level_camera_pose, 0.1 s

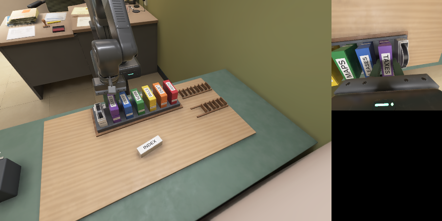R -207 463 444, -14 99 -1, -89 -13 -43, 31. Base. Camera 575, 3 75 66, 100 -4 0
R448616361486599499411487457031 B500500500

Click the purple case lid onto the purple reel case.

R448617361489599497411489457021
